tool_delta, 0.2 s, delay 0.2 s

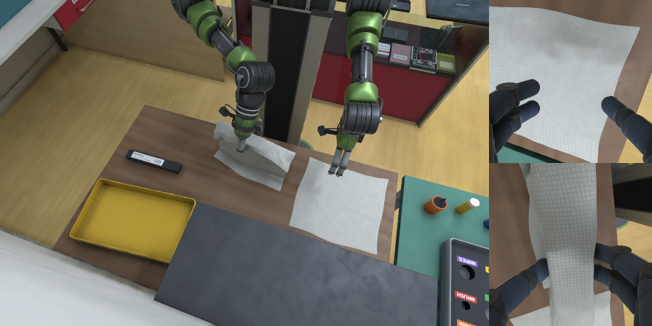R -2 751 492, 7 99 15, 44 -17 88, 35, tips 0 -26 145, 12 27 147, -12 26 147. L 265 800 436, -8 96 -26, 29 27 92, 60, tips 0 39 146, 12 -38 146, -12 -38 147. Base. Camera 902, -2 88 48, 100 2 0

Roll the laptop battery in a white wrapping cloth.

R500510467488496519485t500518494i500484495m500485495 L500500500500500500501t500500500i500500500m500500500
